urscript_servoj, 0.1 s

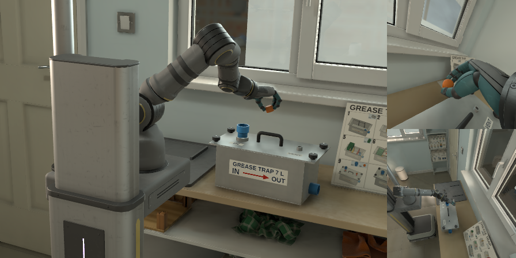R joints 83 44 73 118 -134 46 141, 553 -212 266, 58 -3 -81, 45 -82 35, 21, tips 13 22 105, 18 55 105, 4 55 106. Torso joints 575. Base. Camera -1167 -706 692, 88 39 -28, 42 -91 3
servoj([1.4476, 0.7641, 1.2793, 2.0682, -2.3356, 0.8011, 2.4536])
rq_move(189)
set_thumb([0.013, 0.022, 0.105])
set_index([0.018, 0.055, 0.105])
set_middle([0.004, 0.055, 0.106])
set_torso([0.575])
set_base([0.000, 0.000, 0.0000])

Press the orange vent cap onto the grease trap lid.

servoj([1.5651, 0.7312, 1.2967, 2.0623, -2.2793, 0.8063, 2.4879])
rq_move(235)
set_thumb([0.014, 0.028, 0.104])
set_index([0.018, 0.051, 0.105])
set_middle([0.003, 0.053, 0.104])
